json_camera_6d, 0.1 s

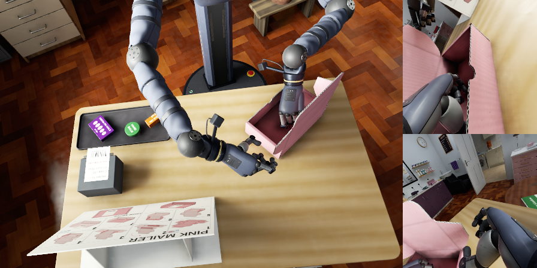R 185 47 844, 77 -23 59, 54 72 -43, 29, tips 16 17 107, 16 77 107, 6 43 74, -10 40 66, -22 39 59. L 305 -54 1050, 34 50 80, 33 -85 40, 29, tips 15 -17 107, 16 -77 107, 7 -43 75, -10 -40 66, -22 -39 59. Camera 943, -10 -44 -89
{"right": {"position": [0.185, 0.047, 0.844], "rotation": [0.333, -0.651, -0.682, 0.542, 0.724, -0.427], "gripper": 0.029, "thumb": [0.016, 0.017, 0.107], "index": [0.016, 0.077, 0.107], "middle": [0.006, 0.043, 0.074], "ring": [-0.010, 0.040, 0.066], "little": [-0.022, 0.039, 0.059]}, "left": {"position": [0.305, -0.054, 1.050], "rotation": [-0.884, -0.123, 0.451, 0.325, -0.855, 0.404], "gripper": 0.029, "thumb": [0.015, -0.017, 0.107], "index": [0.016, -0.077, 0.107], "middle": [0.007, -0.043, 0.075], "ring": [-0.010, -0.040, 0.066], "little": [-0.022, -0.039, 0.059]}}

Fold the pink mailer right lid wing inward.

{"right": {"position": [0.200, 0.041, 0.852], "rotation": [0.331, -0.648, -0.687, 0.537, 0.727, -0.428], "gripper": 0.029, "thumb": [0.016, 0.017, 0.106], "index": [0.016, 0.077, 0.107], "middle": [0.006, 0.043, 0.074], "ring": [-0.010, 0.040, 0.066], "little": [-0.022, 0.040, 0.059]}, "left": {"position": [0.310, -0.044, 1.071], "rotation": [-0.884, -0.122, 0.451, 0.319, -0.863, 0.393], "gripper": 0.030, "thumb": [0.021, -0.015, 0.108], "index": [0.016, -0.077, 0.110], "middle": [0.007, -0.043, 0.075], "ring": [-0.010, -0.040, 0.066], "little": [-0.021, -0.039, 0.059]}}
